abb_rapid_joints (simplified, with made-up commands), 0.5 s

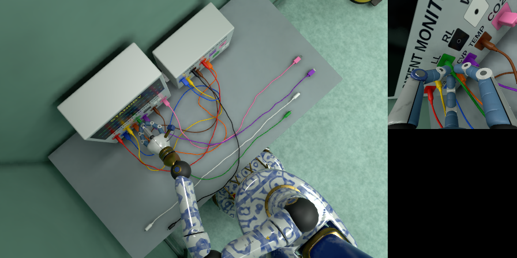R joints -81 80 -74 112 160 27 96, 661 210 114, 91 0 -41, -41 0 -91, 11, tips 0 -12 144, 13 4 145, -15 5 145. Torso joints 564. Base. Camera 454 125 1274, 6 -5 -100, -66 -75 0
MoveAbsJ [-81.2,80.4,-73.6,111.8,159.9,27.3,96.4], v10, fine, tool0;
g_MoveTo 11.3;
Set_thumb [0.0,-11.7,144.5];
Set_index [13.1,4.0,144.8];
Set_middle [-14.8,5.0,145.0];
Set_torso [563.8];
Set_base [0.0,0.0,0.0];

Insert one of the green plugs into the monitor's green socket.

MoveAbsJ [-87.2,99.3,-81.0,113.7,163.1,30.6,113.8], v200, fine, tool0;
g_MoveTo 5.9;
Set_thumb [0.0,-15.7,146.1];
Set_index [6.3,3.3,146.8];
Set_middle [-7.5,4.1,147.0];
Set_torso [562.2];
Set_base [0.0,-0.1,0.0];
